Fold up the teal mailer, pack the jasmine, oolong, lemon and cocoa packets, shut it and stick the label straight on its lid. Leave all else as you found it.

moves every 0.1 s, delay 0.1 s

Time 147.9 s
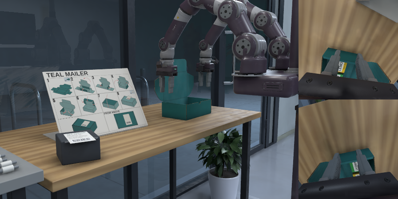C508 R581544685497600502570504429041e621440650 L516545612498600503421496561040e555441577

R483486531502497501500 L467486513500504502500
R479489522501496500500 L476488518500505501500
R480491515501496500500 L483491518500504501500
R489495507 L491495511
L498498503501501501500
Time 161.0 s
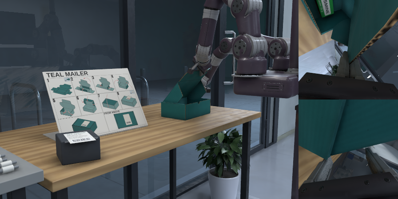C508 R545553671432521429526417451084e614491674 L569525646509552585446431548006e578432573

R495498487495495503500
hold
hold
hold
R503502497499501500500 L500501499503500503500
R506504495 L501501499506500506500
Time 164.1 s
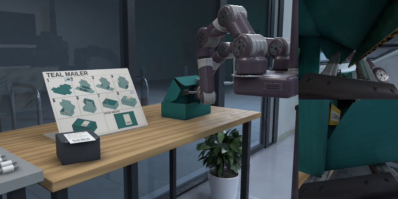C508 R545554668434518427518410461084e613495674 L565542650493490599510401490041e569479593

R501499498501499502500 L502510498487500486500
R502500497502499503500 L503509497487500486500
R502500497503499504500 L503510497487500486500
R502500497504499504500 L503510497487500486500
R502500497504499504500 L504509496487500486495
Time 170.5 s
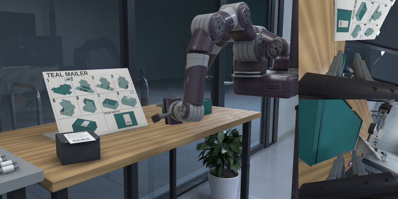C508 R555548666451551429500419442011e614471670 L509554531459514590493401513029e549481493

R509499501495504484489 L498499496500499501500
R508499501495503484500
R507500500495503485500
R504499500497502491500
R502499500
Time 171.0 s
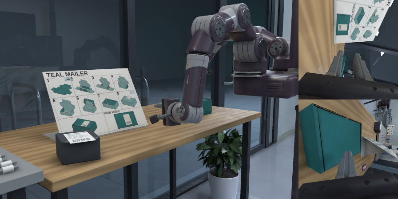C508 R558548667460556427474417450000e614471670 L508554530458514590494401513029e549481493

hold
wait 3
L502499501
R502499500499500500500
hold
R502500500500500500500
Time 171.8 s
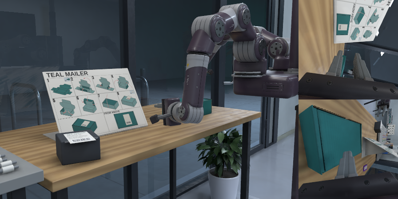C508 R558548667461556427474417451000e614471670 L508554530458514590494401513029e549481493

hold
R501499500
B499502500
B498509500
B497519499
B496529499
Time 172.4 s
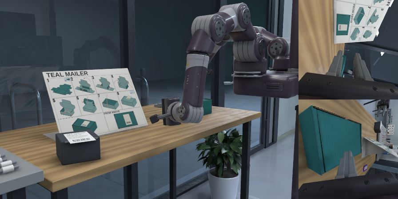C508 R557548665461556427474417451000e612471666 L507554528458514590494401513029e547481490

B494538499
B492545498
B491553498
L501499499 B490558498
B489562498
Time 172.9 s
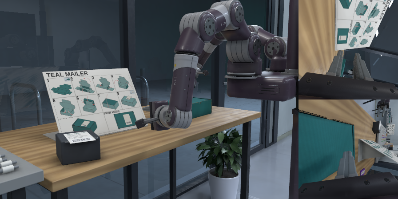C508 R544548644460556427474417451000e598471644 L494554508458514590494401513029e532481468

B489565498
B489567498
B489567498
B490564498
B490560498
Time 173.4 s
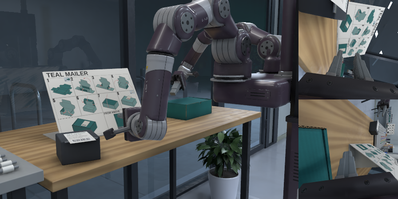C508 R525548614460556428473417451000e579471614 L473555478459514590494401513029e511481438

B490556498
B492550498
B493542499
B494533499
B496524499
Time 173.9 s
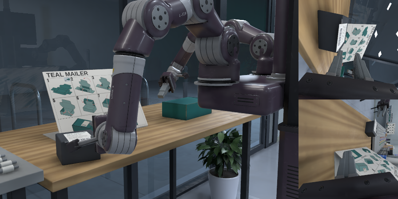C508 R509548590459556428473417451000e566471592 L457555454460514591494401513029e497481417

B498514499
hold
hold
hold
hold
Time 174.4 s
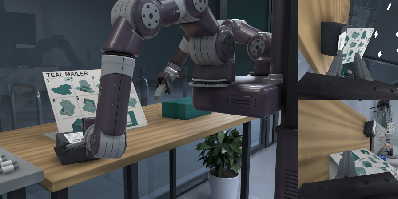C508 R508549588459556428473417451000e564471589 L455554452460514591494401513029e495481414

hold
hold
hold
hold
L502508498500498500500
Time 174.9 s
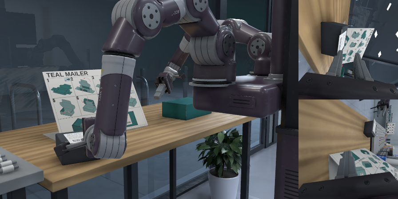C508 R508548588459556428473417451000e564471589 L455554452460514591494401513029e495481414

L502516497500497501500
L498515505
L494511516500499500492
L492507520
L493504519499499500497
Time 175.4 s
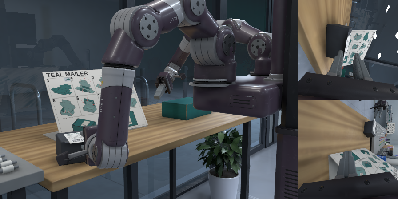C508 R508548587459556428473417451000e564471589 L452562457457514589494401512021e492488416

L493503518
L494503516500500500500
L497502510
hold
hold
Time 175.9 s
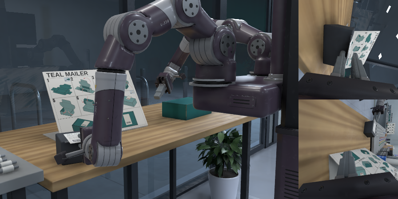C508 R508548588459556428473417451000e564471589 L449563463457514589494401513018e489489421

L501498499500500500482
hold
L501499500
hold
hold
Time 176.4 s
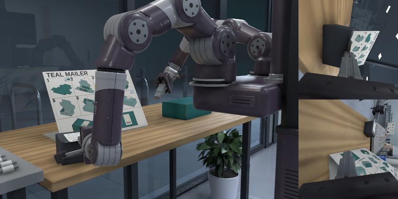C508 R508548588459556428473417451000e564471589 L449563463457513589494401512000e489489421

hold
L501499500
L503491497
L505480494
L510467499
L513461511
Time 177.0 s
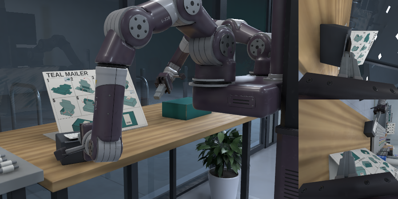C508 R508548587459556428473417451000e564471589 L451557462457514589494401513000e491480421

L512471528
L511483542
L510490548501499500500
L510493548501497501500
L511493548500496501500
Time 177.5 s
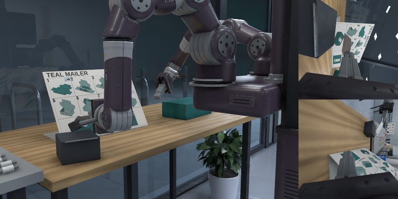C508 R508548588459556428473417451000e564471589 L456546481455514588493401513000e490469435

L511493548500496500500
L510494548500495500500
L510494548500495501500
L513494548501495501500
L516495547501495500500
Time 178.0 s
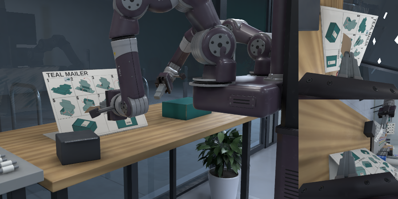C508 R508548588459556428473417451000e564471589 L461542510447513584493401511000e489466461

L521498544500495500500
L526499542500495501500
L531501539500495501500
L532501537500495501500
L533502536500495500500
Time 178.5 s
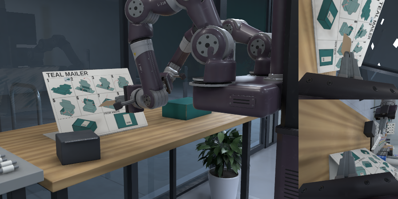C508 R508548588459556428473417451000e564471589 L474542531440513579492401511000e503467494

L532502536500496500500
L532501536500495501500
L532501536500495501500
L532501536500495500500
L531501535500495500500
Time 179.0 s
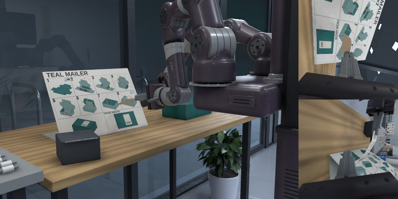C508 R508548588459556428473417451000e564471589 L491544552433513573492401510000e532468516

L525501528500495500500
L518501519500495500500
L509500509
hold
hold
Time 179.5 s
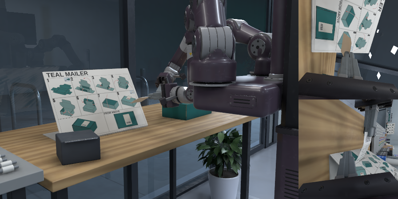C508 R508548588459556428473417451000e564471589 L501544564427512568491401509000e544469520

hold
L500499499
hold
hold
L499499498
hold
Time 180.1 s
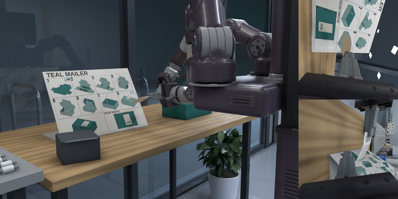C508 R508548588459556428473417451000e564471589 L501544564428513568491401509000e544468520

hold
hold
B500498500
B501491500
B502481500
B503471500
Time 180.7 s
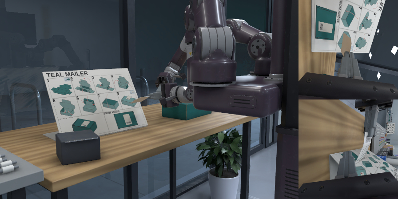C508 R510548590459556428473417451000e566471593 L503544566428513568491401509000e546468523

B505462500
B506453500
B506446500
B506442500
B507437500
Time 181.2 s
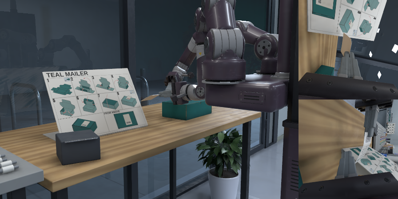C508 R524549610459556428473417451000e582471614 L517544585428513568491401509000e562468544

B508434500
B508433500
B508434500
B507437501
B507441501
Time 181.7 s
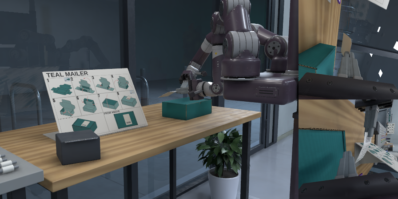C508 R548549642459556428473417451000e604471643 L541544618427513568491401509000e584468573

B506446500
B505452500
B505460500
B504469500
B502479500
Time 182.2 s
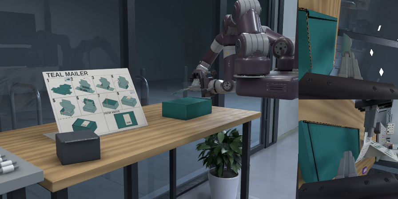C508 R563549662459555428473417451000e618471663 L555544637427513568491401509000e598468593

B501489500
hold
hold
hold
hold
